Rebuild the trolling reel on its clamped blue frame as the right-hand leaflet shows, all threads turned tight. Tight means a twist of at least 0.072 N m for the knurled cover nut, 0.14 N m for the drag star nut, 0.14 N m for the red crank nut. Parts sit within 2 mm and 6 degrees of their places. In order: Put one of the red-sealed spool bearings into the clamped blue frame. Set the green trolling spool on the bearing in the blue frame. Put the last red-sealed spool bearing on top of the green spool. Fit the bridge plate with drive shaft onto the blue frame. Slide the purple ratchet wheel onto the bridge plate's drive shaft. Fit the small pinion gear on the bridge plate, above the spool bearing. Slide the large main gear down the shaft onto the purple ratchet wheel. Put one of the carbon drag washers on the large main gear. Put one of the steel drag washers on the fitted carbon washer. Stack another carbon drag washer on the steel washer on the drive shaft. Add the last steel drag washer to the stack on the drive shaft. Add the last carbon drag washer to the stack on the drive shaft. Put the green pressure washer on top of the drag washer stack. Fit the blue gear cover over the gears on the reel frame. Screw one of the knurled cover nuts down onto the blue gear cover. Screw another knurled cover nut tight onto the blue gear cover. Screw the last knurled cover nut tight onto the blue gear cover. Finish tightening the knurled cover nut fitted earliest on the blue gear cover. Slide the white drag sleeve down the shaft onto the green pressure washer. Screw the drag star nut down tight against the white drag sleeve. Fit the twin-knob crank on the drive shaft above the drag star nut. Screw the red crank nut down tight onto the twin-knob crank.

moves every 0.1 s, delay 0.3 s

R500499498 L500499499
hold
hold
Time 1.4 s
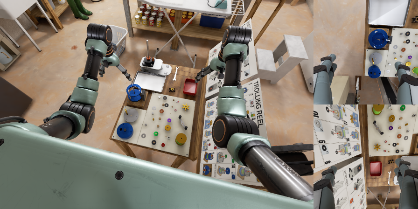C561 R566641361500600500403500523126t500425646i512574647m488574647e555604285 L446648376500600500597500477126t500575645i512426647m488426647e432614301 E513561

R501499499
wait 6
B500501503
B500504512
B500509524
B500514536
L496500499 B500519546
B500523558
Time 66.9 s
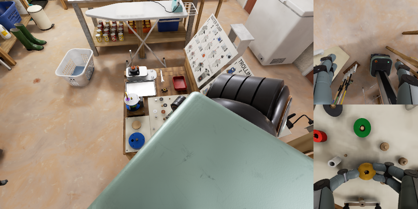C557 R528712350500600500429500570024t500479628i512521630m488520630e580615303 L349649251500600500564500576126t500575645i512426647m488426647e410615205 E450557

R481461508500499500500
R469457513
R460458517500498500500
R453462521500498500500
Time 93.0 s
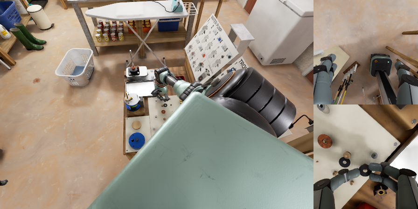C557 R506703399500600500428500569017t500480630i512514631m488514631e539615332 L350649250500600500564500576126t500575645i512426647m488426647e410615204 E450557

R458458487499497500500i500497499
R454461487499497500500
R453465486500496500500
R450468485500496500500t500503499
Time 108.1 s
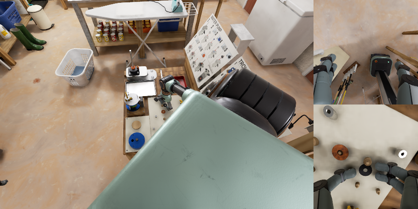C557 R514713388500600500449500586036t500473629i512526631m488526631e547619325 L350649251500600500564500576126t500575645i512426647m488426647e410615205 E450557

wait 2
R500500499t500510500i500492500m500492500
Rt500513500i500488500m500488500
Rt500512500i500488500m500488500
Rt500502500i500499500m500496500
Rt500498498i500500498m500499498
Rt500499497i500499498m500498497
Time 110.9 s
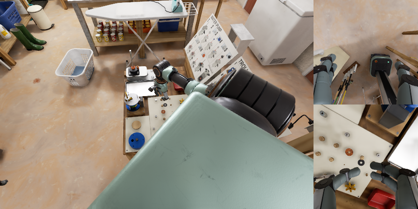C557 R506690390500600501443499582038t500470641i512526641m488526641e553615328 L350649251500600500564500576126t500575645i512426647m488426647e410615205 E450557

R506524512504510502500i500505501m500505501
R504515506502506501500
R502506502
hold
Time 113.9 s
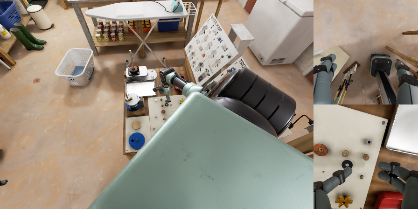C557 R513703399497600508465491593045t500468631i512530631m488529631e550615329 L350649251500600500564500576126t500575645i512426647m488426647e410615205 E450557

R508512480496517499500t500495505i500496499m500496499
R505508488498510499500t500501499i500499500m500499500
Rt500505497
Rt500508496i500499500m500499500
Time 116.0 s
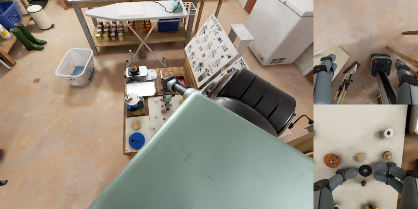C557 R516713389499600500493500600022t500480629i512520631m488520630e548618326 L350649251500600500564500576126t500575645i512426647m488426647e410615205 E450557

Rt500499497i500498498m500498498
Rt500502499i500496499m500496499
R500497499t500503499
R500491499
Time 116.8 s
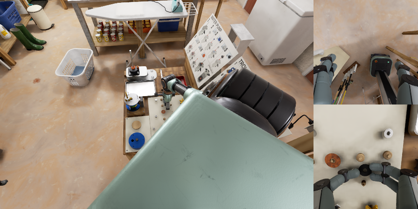C557 R516711389499600500493500600019t500479629i512515631m488515631e551617325 L350649251500600500564500576126t500575645i512426647m488426647e410615205 E450557

R462454495500482500500
R453454496500479500500
R451460495500478500500
R447462495500477500500
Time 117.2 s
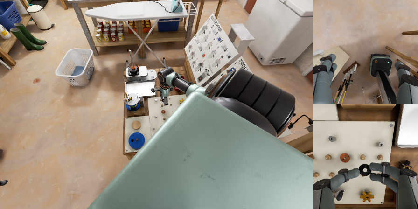C557 R505692388499600500473499596019t500479630i512515631m488515631e552616326 L349649251500600500564500576126t500575645i512426647m488426647e410615205 E450557

R446466494499477500500
R443469494500478500500
R443474494500479500500
R444479494500482499500
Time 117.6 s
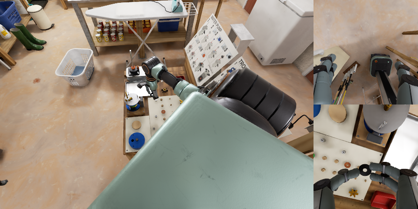C557 R487678387499600500447499585019t500479630i512515631m488515631e538618327 L350649251500600500564500576126t500575645i512426647m488426647e410615205 E450557

R449485494500486499500
R463495495500491500500
R478504497500495501500
R492505499
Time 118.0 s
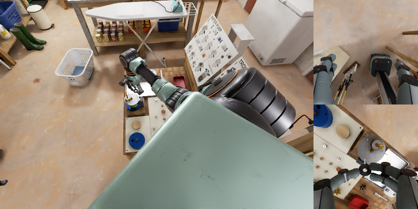C557 R463669385500600500426500567019t500479630i512515631m488515631e515616327 L350649251500600500564500576126t500575645i512426647m488426647e410615205 E450557

R499502499501499500500
hold
R501499499
hold
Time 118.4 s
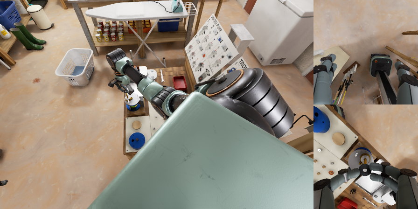C557 R455669384500600500421500562019t500479630i512515631m488515631e510614326 L350649250500600500564500576126t500575645i512426647m488426647e411615205 E450557

hold
hold
R502499500
hold
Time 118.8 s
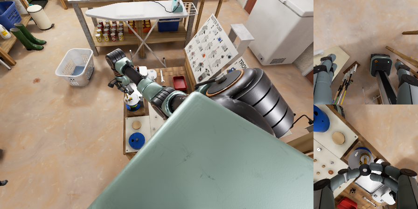C557 R454670384500600500421500561019t500479630i512515631m488515631e510614326 L350649250500600500564500576126t500575645i512426647m488426647e410615205 E450557

hold
hold
R500500498498500500500
R499502498497500499500
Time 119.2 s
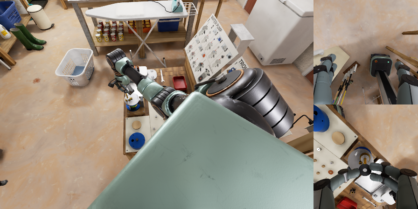C557 R455670384500600500421500561019t500479630i512515631m488515631e510614326 L350649250500600500564500576126t500575645i512426647m488426647e410615205 E450557

R500505499
R501509499
R501512498
R501514498
R501517499
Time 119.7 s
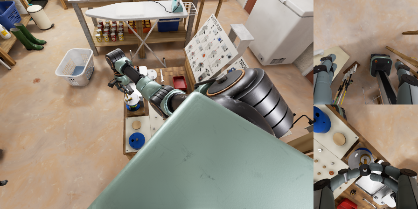C557 R454671384501600497421503561019t500479630i512515631m488515631e508613327 L350649250500600500564500576126t500575645i512426647m488426647e410615205 E450557

R501519500
R501520500
R501518500t500505497i500497498
R501510499
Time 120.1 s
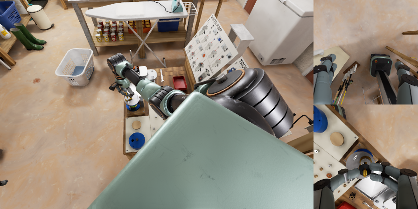C557 R454678384501600497421503561019t500479630i512515631m488515631e507613327 L350649250500600500564500576126t500575645i512426647m488426647e410615205 E450557

R501502499
hold
hold
hold
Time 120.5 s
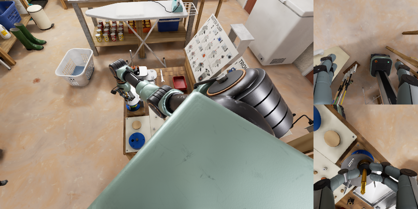C557 R454685384501600497421503561019t500479630i512515631m488515631e506613327 L350649250500600500564500576126t500575645i512426647m488426647e410615204 E450557

Rt500503498i500497499m500498499
R501496499t500501500i500499500m500499500
R501486499t500499500i500501500m500501500
R501474499t500498500i500502500m500502500
R501465500t500496500i500504500m500504500
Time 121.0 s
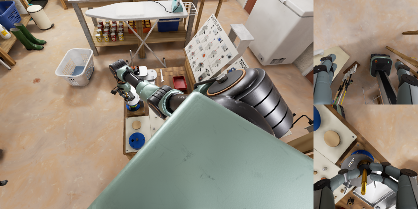C557 R454684384501600498421502561019t500480630i512515631m488516631e507613327 L350649250500600500564500576126t500575645i512426647m488426647e410615205 E450557

R503464498t500492501i500510500m500510500
R509473493t500495500
R517485486
R529498477
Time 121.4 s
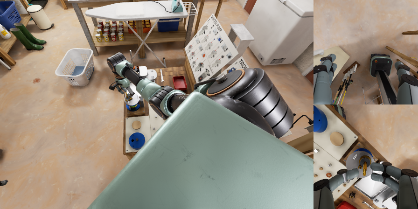C557 R455670384501600498421502561031t500474630i512522631m488522631e509614327 L350649250500600500564500576126t500575645i512426647m488426647e410615205 E450557

R540508469500500500500
R547516464
R548519463500500501500
R548523462
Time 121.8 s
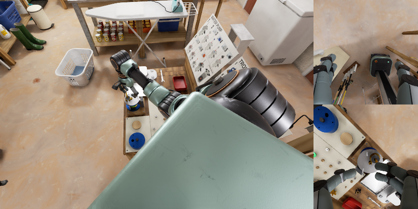C557 R466670375501600498421502561036t500473630i512526631m488526631e523621321 L350649250500600500564500576126t500575645i512426647m488426647e411615204 E450557

R546525463500500500500
R546527463
R544528465501501500500
R544530465
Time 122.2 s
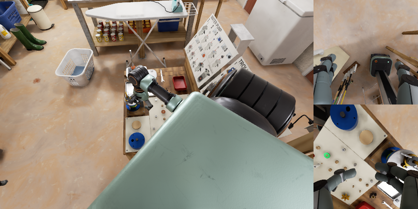C557 R487681358500600499421501561036t500472630i512526631m488526631e546626310 L350649251500600500564500576126t500575645i512426647m488426647e410615205 E450557

R542531466500500501500
R541533468
R536533471
R526530478
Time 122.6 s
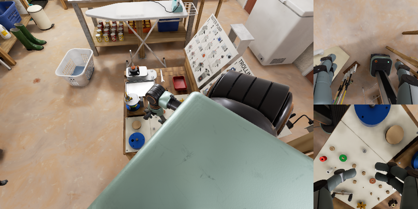C557 R503692345500600500421500562036t500473630i512526631m488526631e567623299 L350649251500600500564500576126t500575645i512426647m488426647e410615205 E450557

R516523487
R507513494
hold
hold
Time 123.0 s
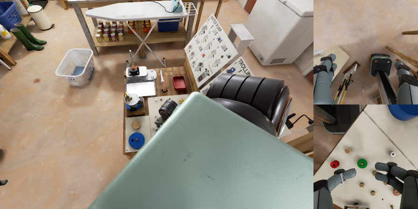C557 R514704337499600500421500562036t500473630i512526631m488526631e574620292 L349649251500600500564500576126t500575645i512426647m488426647e409615205 E450557

hold
R501505500
R501510500501500500500
R500512499
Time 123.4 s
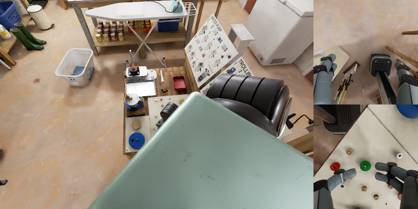C557 R514706336500600500421500562036t500473630i512526631m488526631e574621291 L349649251500600500564500576126t500575645i512426647m488426647e410615205 E450557

R500510499
R501507500
R501504499
hold
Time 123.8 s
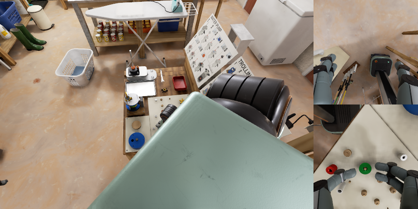C557 R514710336500600500421500562036t500473630i512526631m488526631e572622290 L349649251500600500564500576126t500575645i512426647m488426647e410615205 E450557

hold
hold
Rt500510500i500491500m500491500
R500499500t500514500i500487500m500487500
Ri500487499m500487499
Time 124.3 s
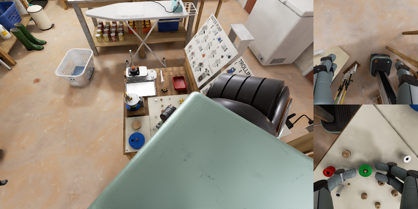C557 R514712336500600500421500562036t500473630i512526631m488526631e571622289 L349649251500600500564500576126t500575645i512426647m488426647e410615205 E450557

Rt500502500i500494499m500494499
Rt500496499i500499499m500499499
Rt500498497i500498498m500498498
Rt500500497
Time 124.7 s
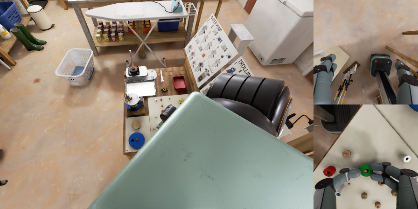C557 R514711336500600500421499562018t500481631i512516632m488516632e571622290 L349649251500600500564500576126t500575645i512426647m488426647e410615205 E450557

Rt500504498i500497499m500497499
hold
Rt500503500
R501496499
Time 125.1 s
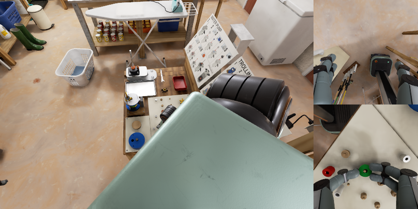C557 R514711336500600500421500562018t500480628i512515630m488515630e571622289 L350649251500600500564500576126t500575645i512426647m488426647e410615205 E450557

R500489500
R494480505t500504498i500497499m500497499
R485472512
R475467520
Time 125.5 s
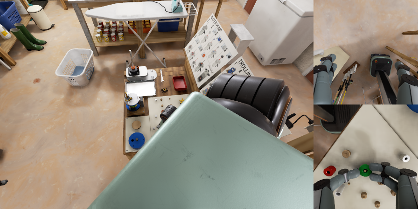C557 R514710336500600500421499562018t500480629i512514630m488514630e572622290 L350649251500600500564500576126t500575645i512426647m488426647e410615205 E450557

R466465526
R462466530
R460467532
R460468532
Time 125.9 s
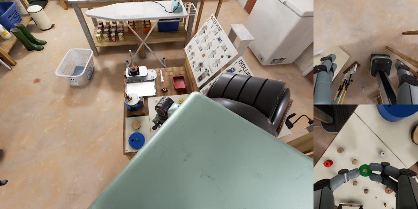C557 R504697344499600501421499562017t500480629i512514631m488514631e567623297 L349649251500600500564500576126t500575645i512426647m488426647e409615205 E450557

R460470531
R458470533
R458471533
R457473534
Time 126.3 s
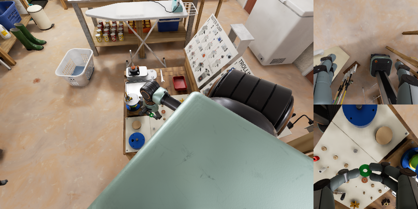C557 R488684358500600500421500562017t500480629i512514631m488514631e550626307 L350649251500600500564500576126t500575645i512426647m488426647e410615205 E450557

R456475534
R458478533
R460482532
R468490525
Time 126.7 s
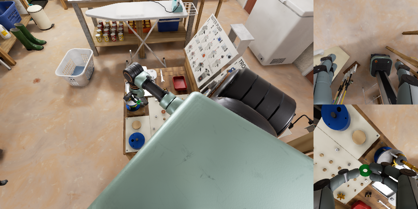C557 R469673372500600500421500562017t500480629i512514631m488514631e528623318 L350649251500600500564500576126t500575645i512426647m488426647e410615205 E450557

R479498516
R490502508
R498502503
R501500499
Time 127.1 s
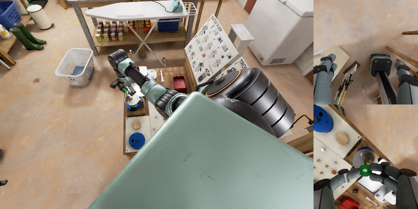C557 R455669383500600500421500562017t500480629i512514631m488514631e511615326 L350649250500600500564500576126t500575645i512426647m488426647e411615204 E450557

R501499499
hold
R500500499499500498500
R500502499496500496500
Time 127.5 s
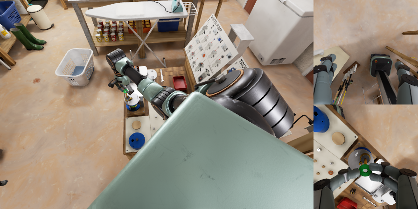C557 R454669384500600500421500562017t500480629i512514631m488514631e510615326 L350649250500600500564500576126t500575645i512426647m488426647e410615205 E450557

R500505499496500495500
R501508499
R501511499
R502512499
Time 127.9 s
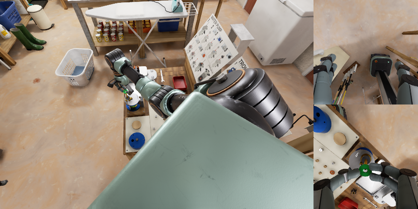C557 R454671384504600496421506561017t500480629i512514631m488514631e507612328 L350649250500600500564500576126t500575645i512426647m488426647e410615205 E450557

R502514499
R501517499
R501519499
R501519499
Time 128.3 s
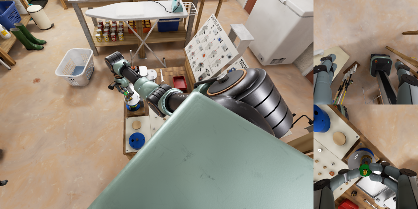C557 R454676384505600496421507562017t500480629i512514631m488514631e506612327 L350649250500600500564500576126t500575645i512426647m488426647e410615205 E450557

R501513500
R501505499
R501500499
hold
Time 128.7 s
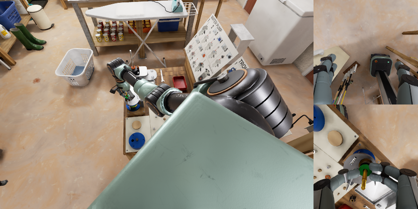C557 R455684384505600496421507561017t500480629i512514631m488514631e504611327 L350649250500600500564500576126t500575645i512426647m488426647e410615204 E450557

hold
Rt500502500i500498500m500498500
R501496499t500501500i500499500m500499500
R501486499t500498500i500502500m500502500
R501475500t500497500i500503500m500503500
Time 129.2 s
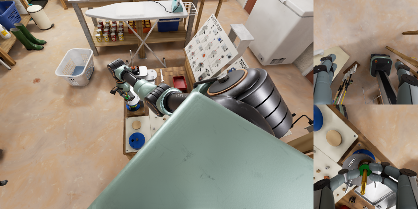C557 R454685384505600496421506561017t500480629i512514631m488514631e504611328 L350649250500600500564500576126t500575645i512426647m488426647e410615205 E450557

R501466500t500495500i500505500m500505500
R501463498t500492500i500511500m500511500
R503471491499499500500t500487503i500518504m500518504
R506485482499499501500t500485510i500524515m500524515
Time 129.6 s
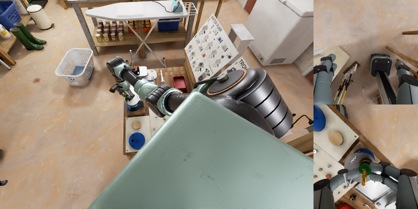C557 R454678384505600496421506562021t500478630i512516631m488516631e506612327 L350649250500600500564500576126t500575645i512426647m488426647e410615204 E450557

R510500469500499501500t500478515i500526515m500526515
R513511457501499501500t500475511i500523509m500523509
R515519449501498501500t500480505i500514502m500514502
R516524446501498501500t500489501i500511500m500511500
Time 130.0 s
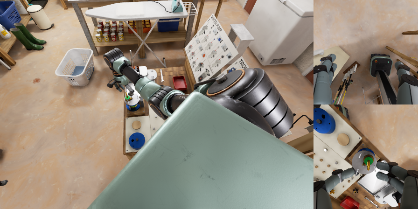C557 R456668379504600496421505561059t500462637i512538641m488539641e511617323 L350649250500600500564500576126t500575645i512426647m488426647e410615204 E450557

R516528446501498501500t500495500i500507500
R515529448501498501500
R515530450500498501500
R515533449500498501500
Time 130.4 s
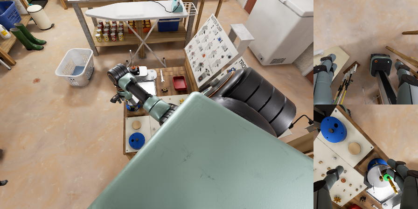C557 R462677358502600498419503559102t500439645i512558646m488558646e521628304 L350649250500600500564500576126t500575645i512426647m488426647e410615205 E450557

R514532451501498501500
R514531454
R511526465500499501500
R507520478
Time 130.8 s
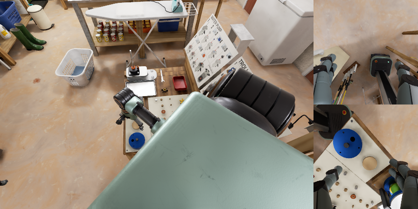C557 R467690337501600499417501556106t500438645i512561646m488561646e529632283 L350649251500600500564500576126t500575645i512426647m488426647e410615205 E450557

R503511489
R502504497
hold
hold
